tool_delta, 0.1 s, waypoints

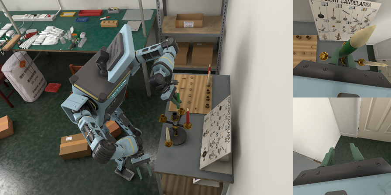R -177 1384 625, 25 54 -81, -96 1 -29, 50. L 61 1123 960, 58 77 -27, -41 0 -91, 18. Base. Camera 1445, -9 73 67, 99 12 0

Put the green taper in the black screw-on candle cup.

R500500500500500500500 L498539489500500500493 B500500500
